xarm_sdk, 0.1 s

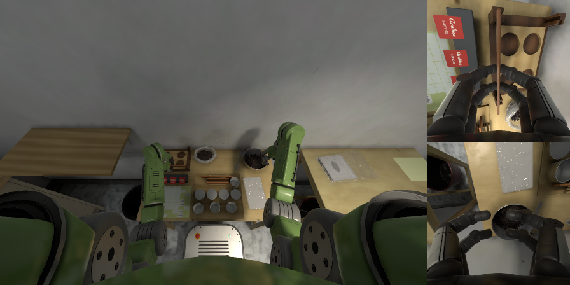R 457 -306 159, -1 0 -100, 8 100 0, 22, tips 18 -19 131, 18 19 131, -18 19 131, -18 -19 131. L 476 263 85, 24 4 -97, 97 -2 24, 0, tips 18 7 146, 18 -8 146, -18 -8 145, -18 7 145. Base. Head 0 55. Camera 105 0 852, 57 0 -82, 0 -100 0
right.set_servo_cartesian([457.0, -306.1, 159.0, 179.8, -0.3, 175.2])
right.set_gripper_position(151)
right.move_thumb(18.4, -19.2, 130.8)
right.move_index(18.4, 19.2, 130.6)
right.move_middle(-18.4, 19.2, 130.6)
right.move_ring(-18.4, -19.2, 130.6)
left.set_servo_cartesian([475.7, 263.3, 85.2, 165.9, -2.8, 89.5])
left.set_gripper_position(0)
left.move_thumb(18.5, 6.8, 145.7)
left.move_index(18.4, -8.2, 146.2)
left.move_middle(-18.4, -7.6, 145.3)
left.move_ring(-18.4, 7.4, 145.3)
base.move(0.0, 0.0, 0.0)
head.move(-0.1, 55.0)

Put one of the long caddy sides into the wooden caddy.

right.set_servo_cartesian([457.0, -306.1, 159.1, 179.8, -0.3, 175.2])
right.set_gripper_position(152)
right.move_index(18.4, 19.6, 130.6)
right.move_middle(-18.4, 19.6, 130.6)
right.move_ring(-18.4, -19.6, 130.6)
left.set_servo_cartesian([475.5, 262.7, 82.9, 166.0, -1.7, 89.5])
left.set_gripper_position(3)
left.move_thumb(18.4, -22.1, 126.5)
left.move_index(18.4, 33.9, 113.3)
left.move_middle(-18.4, 32.1, 114.8)
left.move_ring(-18.4, -32.4, 114.7)
base.move(-0.1, 0.2, 0.0)
